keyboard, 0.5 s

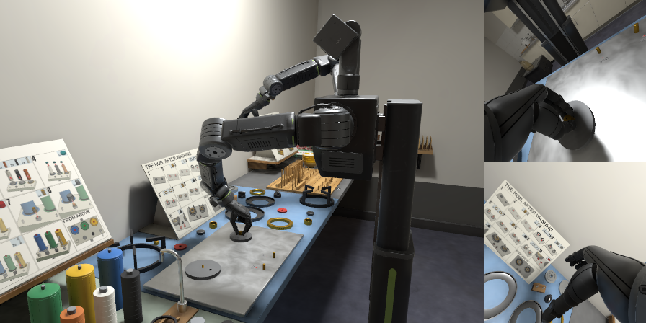R 33 187 1558, 0 100 0, -93 0 36, 81, tips 13 -10 103, 18 89 104, 3 89 105, -11 90 102, -24 88 86. L -5 519 1212, 0 100 0, -100 0 0, 7, tips 15 -28 104, 20 -46 105, 6 -49 105, -9 -34 48, -18 -35 43. Base. Camera 555, 0 21 98, 100 0 0

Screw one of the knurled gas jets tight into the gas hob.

L> a1 x7 thumb 2 15 6 index 1 -6 2 middle 1 -7 3
